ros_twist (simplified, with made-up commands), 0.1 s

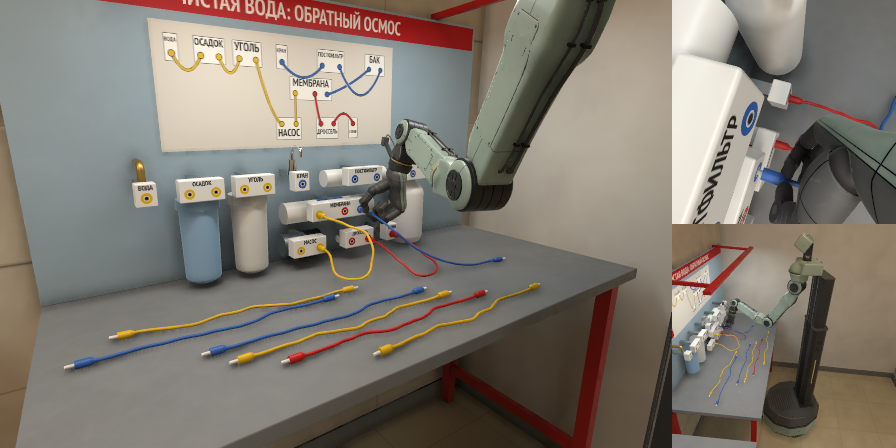R 630 -290 143, 59 54 -60, -23 -61 -76, 0, tips 22 44 128, 25 67 130, 8 52 87, -13 49 77. Base. Camera -41 609 396, 64 -73 -24, -76 -65 -1

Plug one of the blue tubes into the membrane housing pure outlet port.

twist: {linear: {x: 0.007, y: 0.004, z: 0.005}, angular: {x: 0.00, y: 0.00, z: 0.00}}
gripper: {position: 0.000}
thumb: {thumb_x: 0.004, thumb_y: 0.021, thumb_z: -0.019}
index: {index_x: 0.008, index_y: -0.008, index_z: -0.012}
middle: {middle_x: 0.000, middle_y: 0.008, middle_z: -0.026}
ring: {ring_x: 0.000, ring_y: 0.001, ring_z: -0.015}
cmd_vel: {linear: {x: 0.000, y: 0.000}, angular: {z: 0.00}}
